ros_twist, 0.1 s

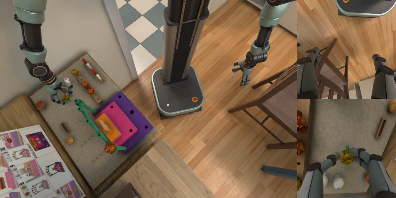R 140 -684 843, 24 -6 -97, 72 -66 22, 25, tips 0 -23 145, 12 16 146, -12 22 147. L 144 333 625, -3 12 -99, -100 1 4, 126, tips 0 75 145, 12 -74 147, -12 -74 147. Base. Camera 485 -273 1592, -31 0 -95, 21 98 -7

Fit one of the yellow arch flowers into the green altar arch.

right_twist: {linear: {x: 0.054, y: 0.209, z: 0.028}, angular: {x: -0.13, y: 0.23, z: 1.01}}
right_gripper: {position: 0.010}
right_thumb: {thumb_x: 0.000, thumb_y: 0.000, thumb_z: 0.000}
right_index: {index_x: 0.000, index_y: 0.000, index_z: 0.000}
right_middle: {middle_x: 0.000, middle_y: 0.000, middle_z: 0.000}
left_twist: {linear: {x: 0.000, y: 0.000, z: 0.000}, angular: {x: 0.00, y: 0.00, z: 0.00}}
left_gripper: {position: 0.126}
left_thumb: {thumb_x: 0.000, thumb_y: 0.000, thumb_z: 0.000}
left_index: {index_x: 0.000, index_y: 0.000, index_z: 0.000}
left_middle: {middle_x: 0.000, middle_y: 0.000, middle_z: 0.000}
cmd_vel: {linear: {x: 0.000, y: 0.000}, angular: {z: 0.00}}
